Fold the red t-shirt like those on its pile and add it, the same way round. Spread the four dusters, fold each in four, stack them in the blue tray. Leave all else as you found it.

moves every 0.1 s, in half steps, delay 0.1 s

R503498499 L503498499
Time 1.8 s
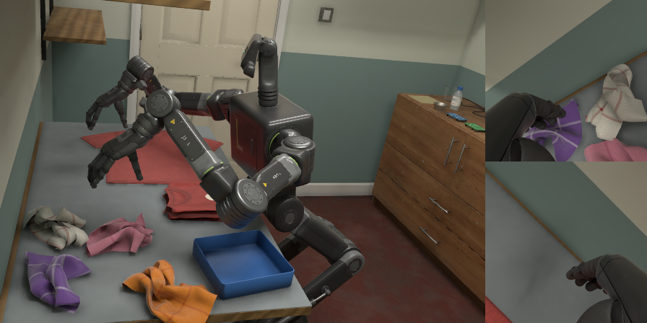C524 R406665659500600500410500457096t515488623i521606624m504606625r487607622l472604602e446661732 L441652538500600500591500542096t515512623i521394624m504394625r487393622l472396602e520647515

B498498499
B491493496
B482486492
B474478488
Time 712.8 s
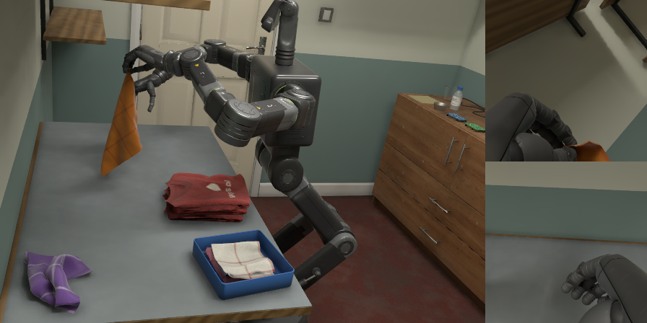C524 R426658696503582443400500494060t515509625i521584626m504585625r488585622l472587609e485618796 L429609638434571525566570474000t514452624i520442624m504443626r487448622l472446609e512610551

hold
hold
hold
hold
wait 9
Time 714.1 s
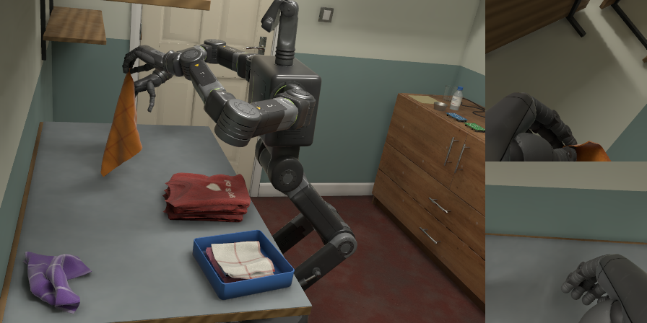C524 R426658696503582443400500494060t515509625i521584626m504585625r488585622l472587609e485618796 L429609638434571525566570474000t514452624i520442624m504443626r487448622l472446609e512610551

hold
hold
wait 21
R500502493491498499500t500503500i500497500m500496500r500496500l500496500
R499508486483496497500t500504500i500496500m500495500r500495500l500495500
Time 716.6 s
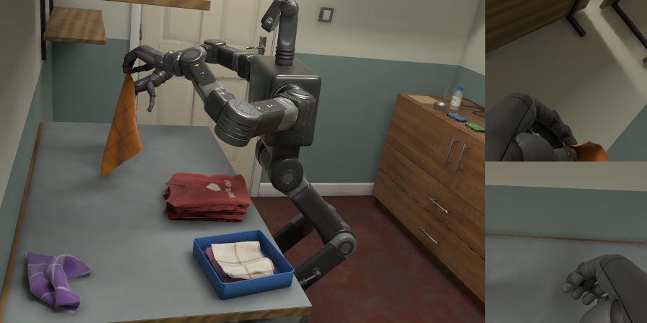C524 R426658696504581441400500493059t515510625i521584626m504584625r488584622l472586609e485619796 L429609638434571525566570474000t514452624i520442624m504443626r487448622l472446609e512610551

R498514480476494497500m500495500r500495500l500495500
R498516476472494497500t500504500i500496500m500495500r500495500l500496500
R499518469470494496500t500504500i500495500m500496500
R501518463466492494500t500504500
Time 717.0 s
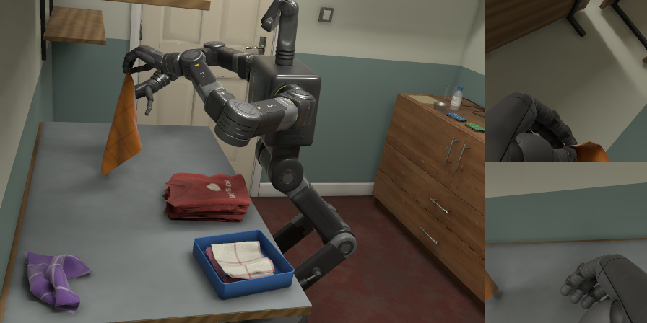C524 R425661690508568428401500489048t515515625i521578626m504577625r488578622l472580609e485622796 L429609638434571525566570474000t514452624i520442624m504443626r487448622l472446609e512610551

R499520458465492496500t500504500
R501520454464492495500t500501500
R503520451464492495500
R503518448464494495500
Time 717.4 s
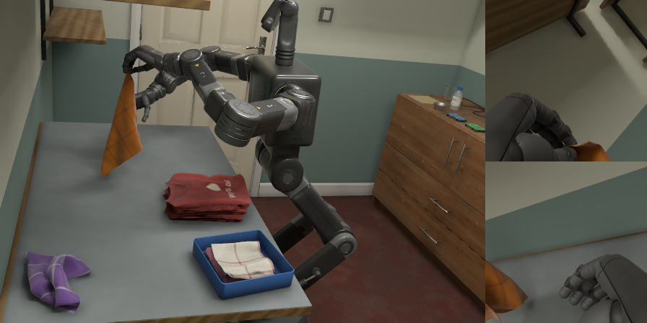C524 R425665681516548414402501483044t515517625i521576626m504576625r488577622l472579609e481628792 L429609638434571525566570474000t514452624i520442624m504443626r487448622l472446609e512610551

R504518446464494495500
R505516445465494493500
R509514442467496492500
R509514442470496492500
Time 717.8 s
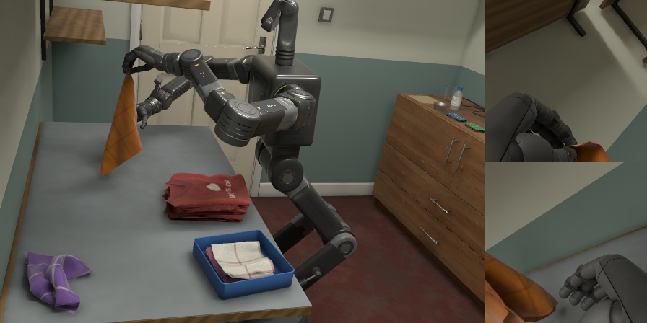C524 R426668669521524405402500478044t515517625i521576626m504576625r488577622l472579609e477640785 L429609638434571525566570474000t514452624i520442624m504443626r487448622l472446609e512610551

R510512448474498494500
R509508454479498497500
R507506472488498497500
hold
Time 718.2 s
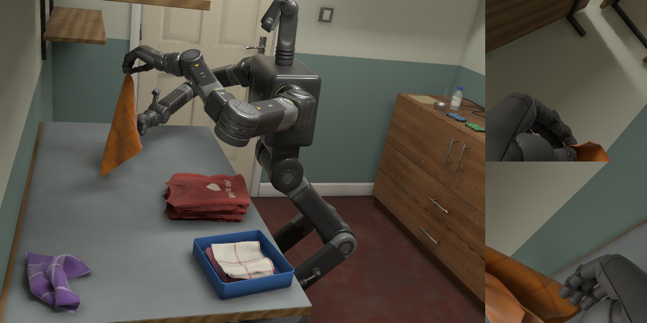C524 R427669660524509403403500476044t515517625i521576626m504576625r488577622l472579609e475649778 L429609638434571525566570474000t514452624i520442624m504443626r487448622l472446609e512610551

hold
hold
hold
R504498489
R506498478
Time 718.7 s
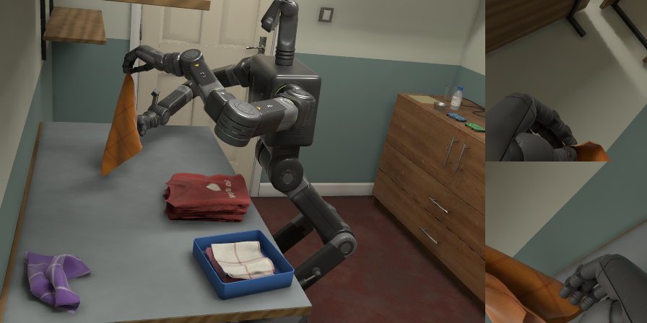C524 R428669660524509403403500476044t515517625i521576626m504576625r488577622l472579609e475649778 L429609638434571525566570474000t514452624i520442624m504443626r487448622l472446609e512610551

R511498469
R510498467t500502500i500498500m500498500r500498500l500498500
R512498463t500505499i500496499
R511498465499502502500t500502500i500497500m500498500r500497500l500498500
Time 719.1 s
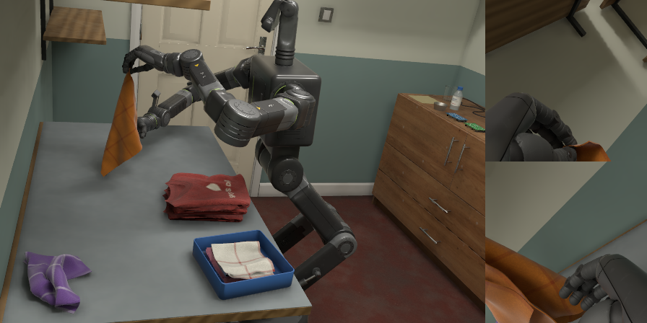C524 R429669653524509403403500476043t515518625i521575626m504575625r488576622l472578609e476658773 L429609638434571525566570474000t514452624i520442624m504443626r487448622l472446609e512610551

R510498467t500502500i500498500r500496500l500496500
R509498473t500506499i500496499m500498499
R506498485t500501500i500499500m500499500
Rt500505499i500496499m500498499
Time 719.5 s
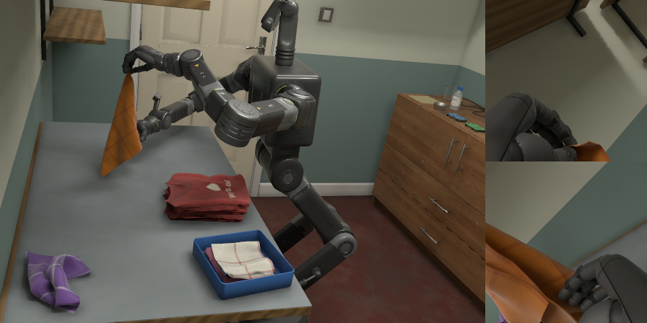C524 R430669647523509403403499477037t515521624i521572625m504574625r488572622l472575609e479665768 L429609638434571525566570474000t514452624i520442624m504443626r487448622l472446609e512610551

R503496499t500499500i500501500m500499500
Rt500503500i500499500
Rt501507499i500498500m500499500
R502498501t500503501i500497501m500496501r500494500l500495500
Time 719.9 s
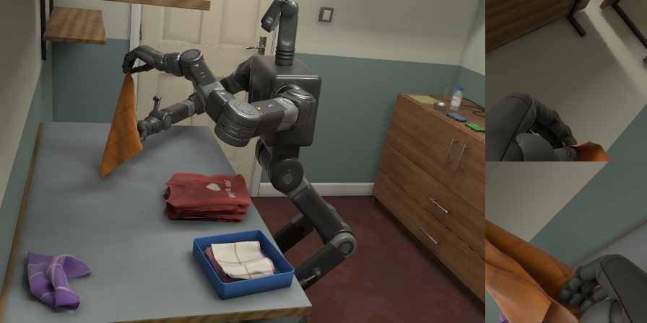C524 R431669646523509403403499477032t515524624i521570625m504572625r488572622l472574609e479666767 L429609638434571525566570474000t514452624i520442624m504443626r487448622l472446609e512610551

Rt500502501i500496501
Rt499501501i500496500m500496500r500494500l500495500
Rt500504500i500494500m500494500r500494500l500495500
Rt500505500i500494500r500494500l500495500
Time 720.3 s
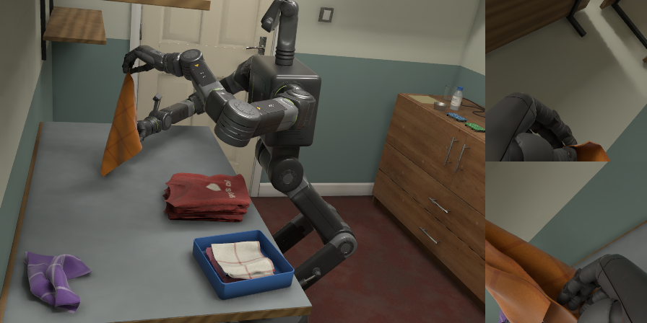C524 R431669647523509403403499477023t515528625i521565626m504568625r488565622l472569609e479666767 L429609638434571525566570474000t514452624i520442624m504443626r487448622l472446609e512610551

Rt500505500i500495500m500495500r500494499l500495500
Rt500505500i500494500m500494500r500494499l500495500
Rt500505500i500494500m500495500r500494500l500495500
Rt500505500i500494500m500495500l500495500
